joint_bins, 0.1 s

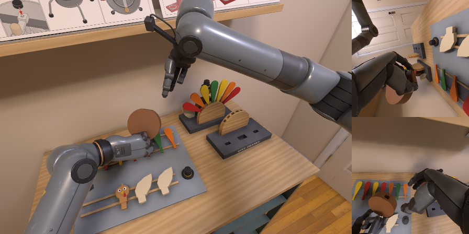R joints 78 39 -47 95 65 -96 95, 634 -2 328, -12 41 -90, 88 -37 -28, 58, tips 17 10 124, 27 84 125, 6 84 124, -13 40 66. L joints 17 44 -12 122 82 -56 -98, 585 110 188, 80 -35 -49, 39 92 -1, 20, tips 17 -22 123, 26 -70 125, 6 -45 63, -14 -43 56. Torso joints 710. Camera 195 109 592, 73 -22 -64, -33 -94 -5

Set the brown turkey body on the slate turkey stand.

129 126 127 126 127 128 128 154 128 128 128 128 128 128 128 128 128 128 128 128 130 126 122 129 117 132 129 12 128 128 128 128 128 128 128 128 128 128 128 128 128
